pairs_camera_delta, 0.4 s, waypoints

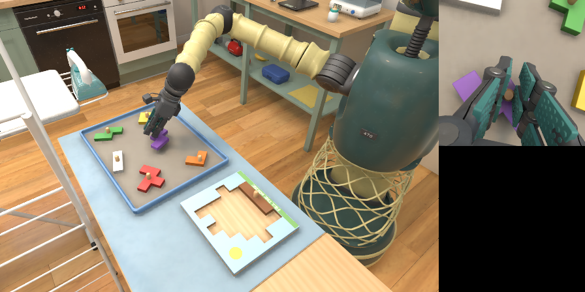R -236 -57 1053, -51 69 51, -17 -67 73, 13. Base. Camera 732, 0 -74 -67

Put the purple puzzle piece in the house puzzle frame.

position x=+49 y=+7 z=-74 rotation rx=+0.0 ry=-7.3 rz=-6.6 grip=-13 | base forward=+0 left=+0 turn_left=+0.0
